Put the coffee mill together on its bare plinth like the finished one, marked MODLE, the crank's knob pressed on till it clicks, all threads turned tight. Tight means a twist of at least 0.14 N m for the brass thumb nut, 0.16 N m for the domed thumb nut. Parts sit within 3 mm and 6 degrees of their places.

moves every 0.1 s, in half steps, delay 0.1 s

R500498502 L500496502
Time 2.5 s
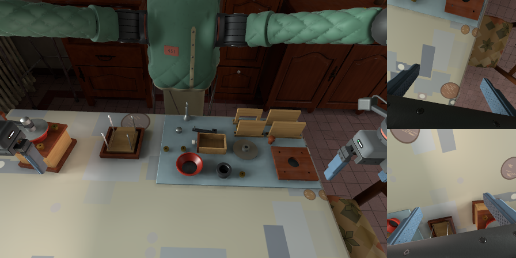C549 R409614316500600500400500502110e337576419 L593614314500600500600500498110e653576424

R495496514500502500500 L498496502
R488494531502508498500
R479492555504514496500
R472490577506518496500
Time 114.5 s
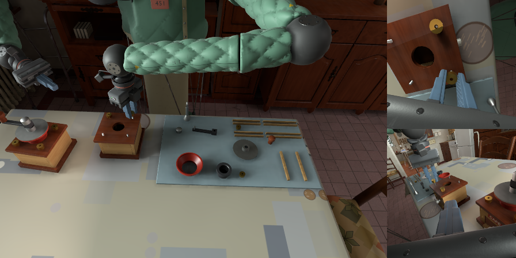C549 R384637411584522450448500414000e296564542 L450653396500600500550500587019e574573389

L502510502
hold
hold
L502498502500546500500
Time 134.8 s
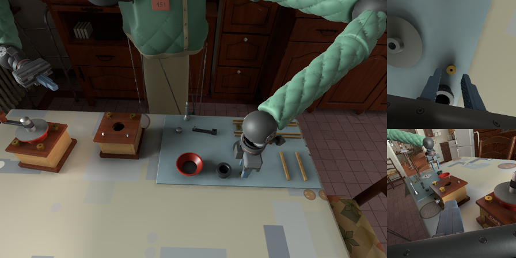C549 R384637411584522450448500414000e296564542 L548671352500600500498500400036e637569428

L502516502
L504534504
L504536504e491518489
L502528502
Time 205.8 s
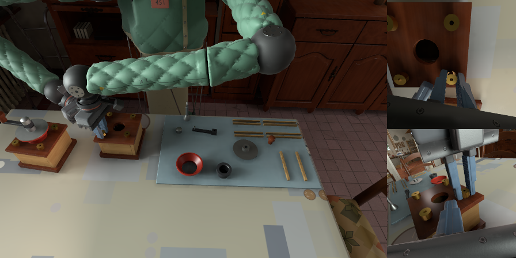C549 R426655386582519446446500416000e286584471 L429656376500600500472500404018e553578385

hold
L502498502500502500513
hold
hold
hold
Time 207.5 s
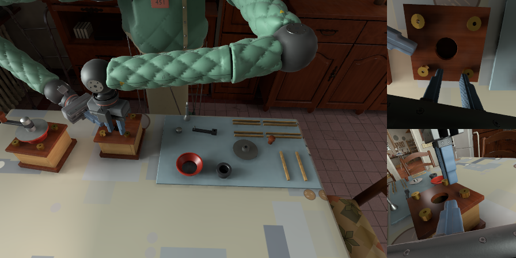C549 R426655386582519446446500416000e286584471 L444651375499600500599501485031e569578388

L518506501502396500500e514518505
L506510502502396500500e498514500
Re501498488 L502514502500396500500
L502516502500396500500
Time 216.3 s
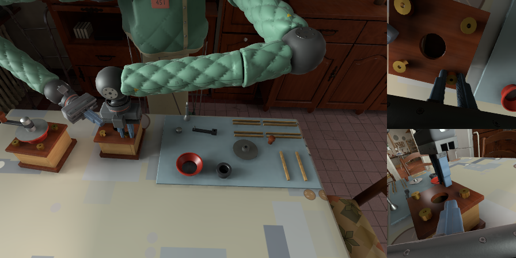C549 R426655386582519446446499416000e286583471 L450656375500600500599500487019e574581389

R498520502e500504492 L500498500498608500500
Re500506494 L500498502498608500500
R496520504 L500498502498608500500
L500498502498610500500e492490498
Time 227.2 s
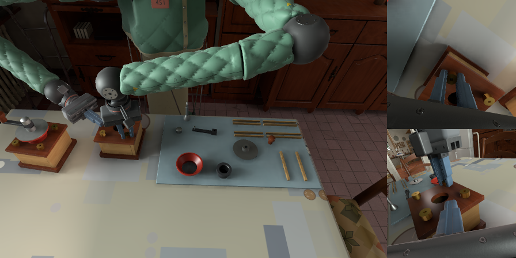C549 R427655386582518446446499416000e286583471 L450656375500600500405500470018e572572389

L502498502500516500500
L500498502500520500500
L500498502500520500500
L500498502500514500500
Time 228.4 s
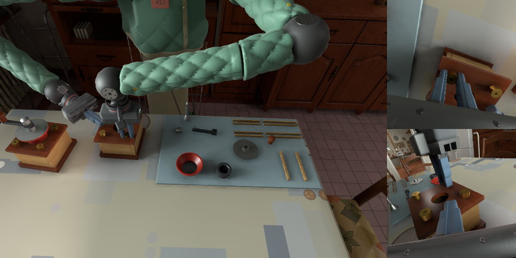C549 R427655386582518446446499416000e286583471 L450656375500600500400500496018e572573389

hold
L500498502500502502513
hold
L502498502500502500500
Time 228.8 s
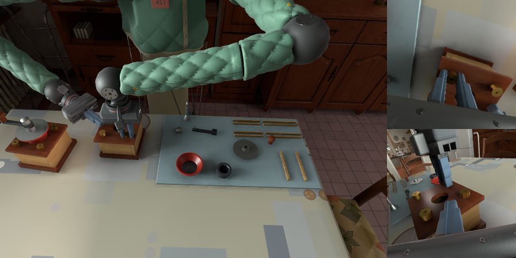C549 R427655386582518446446499416000e286583471 L450656375500600500400500498021e572573389

hold
L502492502500478500500e494498498
L500482502500436500500e498494500
L500476500500408500500e500496500
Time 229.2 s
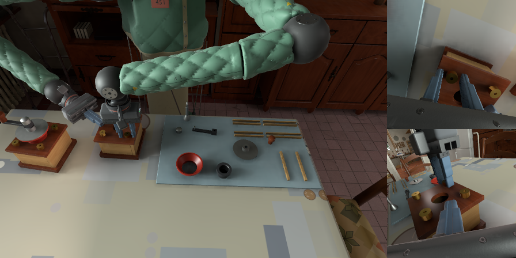C549 R426655386582519446446500416000e286583470 L450655375500600500401500484031e572572389

Re503500488 L502476500500400500500e498496498
L502480504500396500500e500498500
R496518502 L501490510500398500500e496504498
Re502500492 L503498518500398500500e498508500
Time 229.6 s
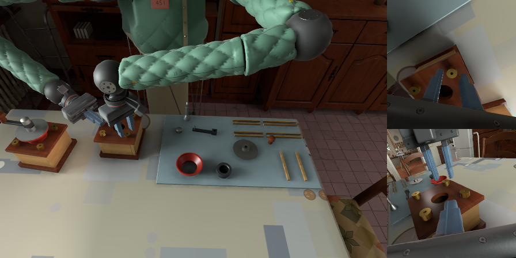C549 R427655386582518446446499416000e286583471 L450652375500600500440500420031e573570389

L503496524500398500500e500506500
R498520504 L504498534500400500500e500510500
L504492536500400500500e498504500
R496518502 L504498538502402500500e498504500
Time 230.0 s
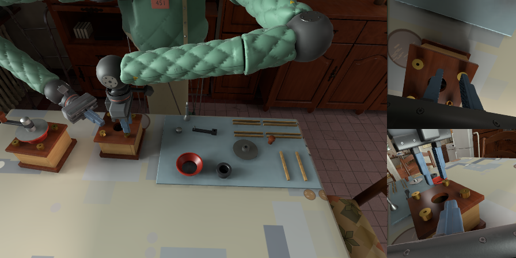C549 R427655386582519446446499416000e286584471 L450651381500600500511500401031e574571389

L504500542502400500500e500512500
L504498542500404500500e500514500
L504496540500402500500e500512498
L502496536500402500500e500510498
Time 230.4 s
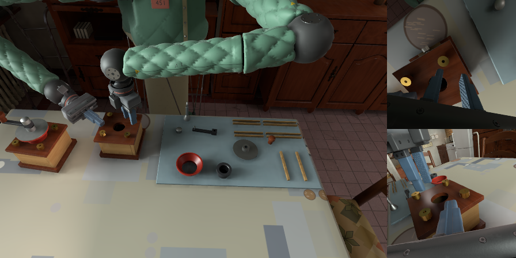C549 R426655386582519446446500416000e286584471 L451651390500600500575500434031e575572389

Re503496484 L502498530500398500500e498516502
L503500524502398500500e500518500
R498520502 L503502512502398500500
L502506508500396500500
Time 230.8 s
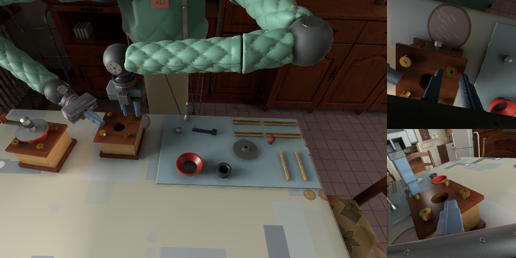C549 R426655386582519446446500416000e286583471 L451651395500600500600500505031e575574390

L500512504500398500500
L500514502500398500500e498524500
L500516502500398500500e496524500
L500514502500410500500
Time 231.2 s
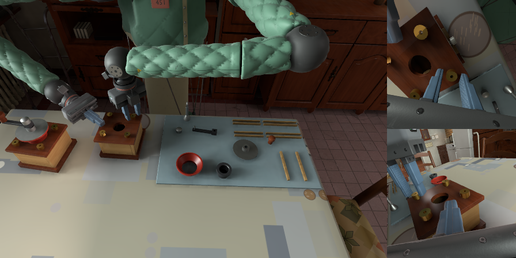C549 R427655386582518446446500416000e286583470 L451654395500600500567500574031e575579390

R496518502 L502506502500450500500
L502500500
hold
hold
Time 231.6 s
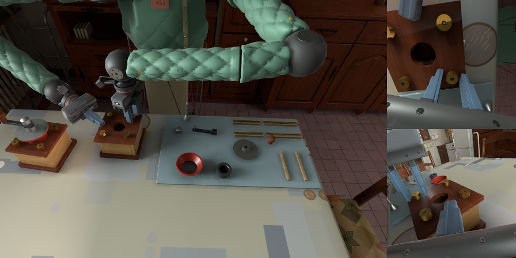C549 R426655386582519447446500416000e286583471 L451656395500600500541500591031e576583390

L502498504500500500478
L502498504500508500500
L500498504500546500500
L500498502500586500500e494486498
Re503500490 L500498502500606502500
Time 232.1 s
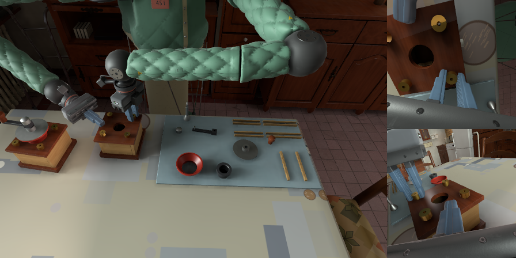C549 R426655386582519446446500416000e286583471 L451656396500600500553500585019e575582390

L500498502500610502500e494480498
Re500508498 L500498504498606500500
L502498504498610500500e492478498
R496520504e502506494 L502498504500608500500
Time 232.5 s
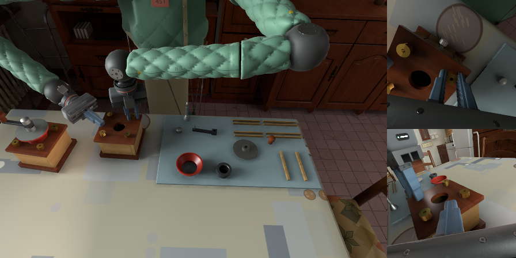C549 R426655386582519446446500416000e286583470 L451656396500600500598500520019e575578390

L502498502500608500500e492486498
L502498504500610500500
R496518502 L502498502500610500500e494484498
R498516502 L502498502500608500500
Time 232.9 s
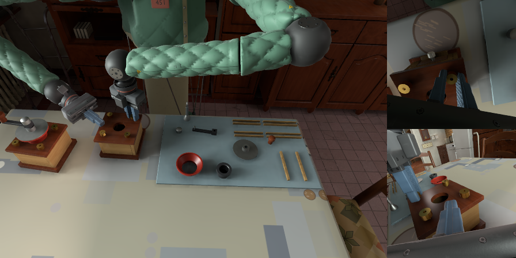C549 R426655386582518446446499416000e286583471 L451656396500600500581500441019e574574389

L502498502500610500500
R498518504 L502498502500608500500e494484498
Re500500492 L502498502500608500500
L502498502500608500500
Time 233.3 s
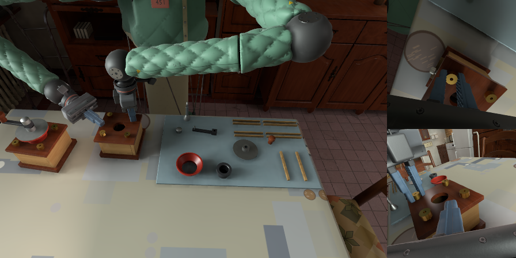C549 R426655386582519446446500416000e286583470 L451656396500600500513500401019e573571389

R496520502 L502498502500608500500
L502498502500610500500e496486498
R498518502e499496490 L502498502500608500500
L502498502500608500500
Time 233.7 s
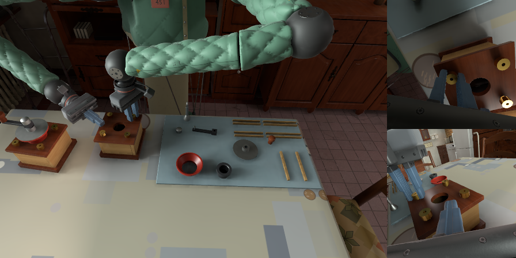C549 R426655386582519447446500416000e286582470 L451656396500600500436500423019e573568389

L502498502500608500500e494496500
Re500500494 L502498502500608500500
L502498502498610500500
R496518502 L502498500500608500500
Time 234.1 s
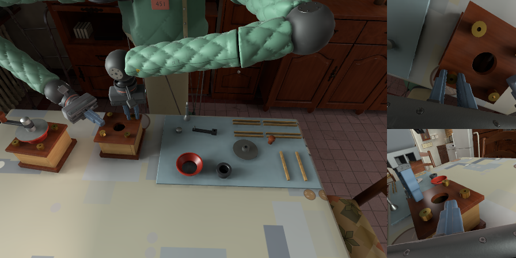C549 R427655386582519446446500416000e286584471 L451656396500600500400500494019e572565389

L502498500500608502500e494494500
L500498502500608502500
L500498502498608500500
L500498502498610502500e492496500
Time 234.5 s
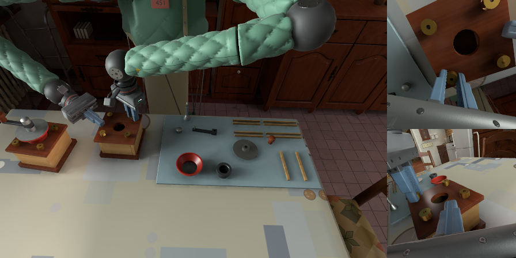C549 R426655386582519446446499416000e286584471 L451656396500600500428500569019e571563389

Re503496486 L500498502500604502500
L500498502500562500500
hold
R498520504
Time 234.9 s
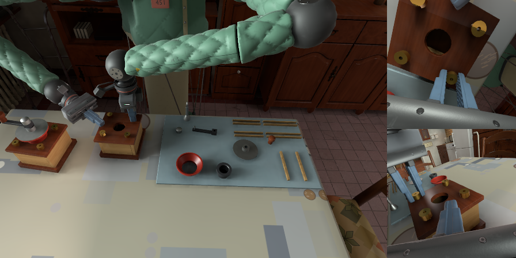C549 R426655386582519446446500416000e286583471 L451656396500600500488500599019e571561389

hold
R496520502
hold
L500498502500492500510
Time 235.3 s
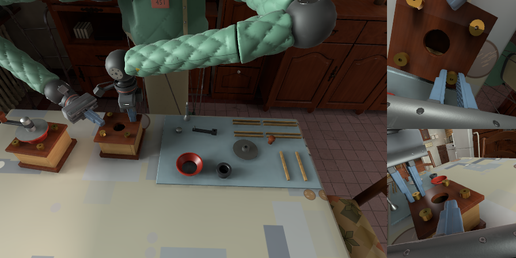C549 R427655386582519446446499416000e286583471 L451656396500600500489500599019e570561389

L500498502500454500509
L500498502500412500500
L502498502500394500500
L502498500500390500500e500512500
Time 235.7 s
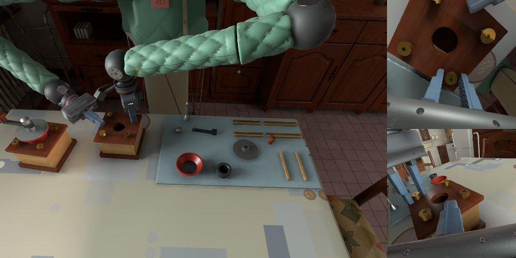C549 R426655386582518446446499416000e286583471 L451656396500600500457500590029e571563389

Re501498490 L502498500500392500500
L502496502500390500500
L502496502500390500500
L502500502500392500500
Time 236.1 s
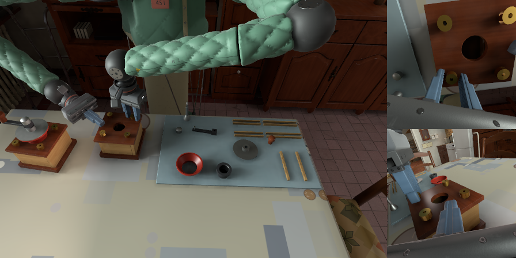C549 R426655386582519446446500416000e286583470 L451656396500600500404500529028e572564389

L500498502500390500500e496508498
R496518504e502502494 L500498502500390500500
Re502512502 L500498502500392500500
L502500504500390500500
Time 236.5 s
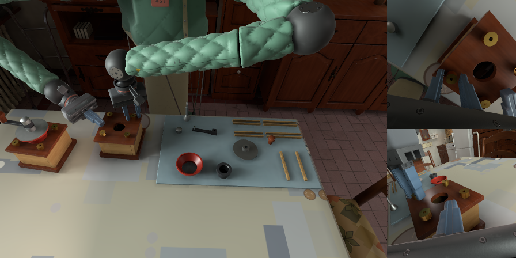C549 R426655386582519446446500416000e286582470 L451656396500600500414500450028e572566389

L502494500500390500500e496512500
R498518502 L502500500500390500500
L502498502500390500500e496516500
Re501494486 L502498502502390500500
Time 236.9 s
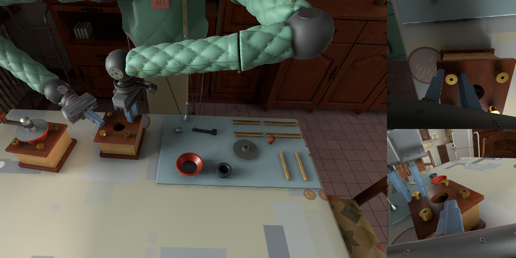C549 R426655386582519446446499416000e286584471 L451656396500600500478500402028e573570389

L500498502502390500500
L500496500500392500500
L502500502500390500500
R496520502 L502498502500390500500e502514500
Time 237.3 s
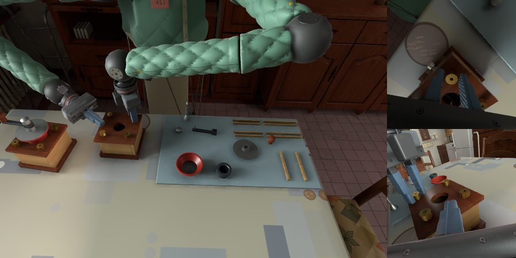C549 R426655386582519447446500416000e286583471 L451656396500600500557500418028e574573389

L502500504500390500500
L500498502500390500500
L500498502500392500500e502520500
L502498500500392500500
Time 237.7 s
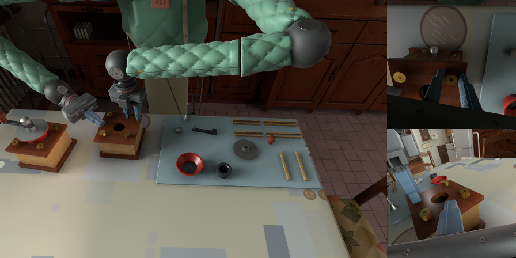C549 R426655386582519446446499416000e286583470 L451656396500600500599500487028e575576389

R496518502 L502498502500390500500
L500498502500390500500e502520500
L500498502500392500500
L500496502500400500500
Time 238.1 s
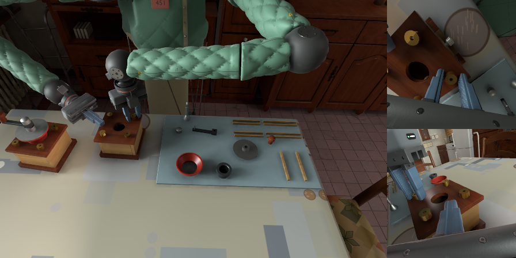C549 R426655386582519446446500416000e286583471 L451656396500600500577500564028e575580390

L502498502500436500500
L502498502500478500500
hold
L500498502
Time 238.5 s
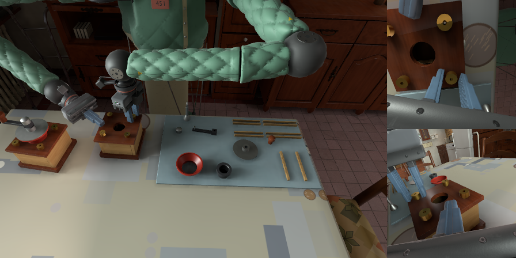C549 R426655386582519446446500416000e286584471 L451656396500600500538500593028e576583390

hold
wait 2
L500500502
hold
hold
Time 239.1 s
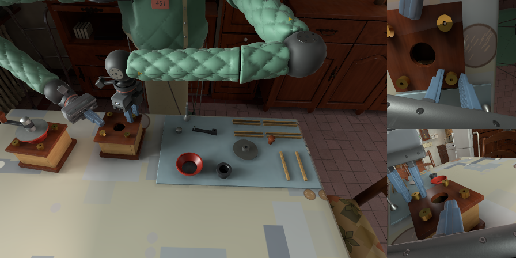C549 R426655386582519446446500416000e286584471 L451656396500600500538500592028e576584390

hold
L502498500500546500481e496486498
L502498500500592500500
L502496502500608500500
R498518504 L500498502500606500500e492484498
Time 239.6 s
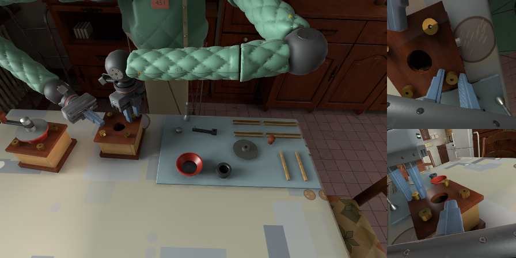C549 R426655386582519447446500416000e286583471 L451656396500600500567500574019e575581390

Re500500492 L500498502500610502500
L500498502500610502500e494482498
Re500512502 L500498502500610500500
L500498502498608500500
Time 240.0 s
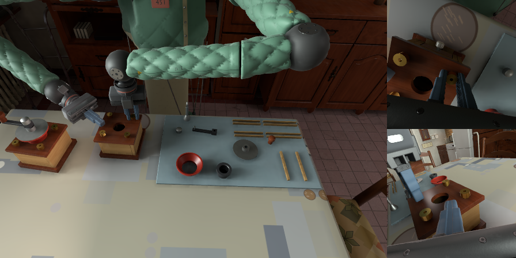C549 R427655386582519447446500416000e286583470 L451656396500600500600500502018e575577390

L500498502498608500500e490486497
Re503500490 L500498502500610500500
R496520502 L502498502500610500500
L500498502500610500500e496484498
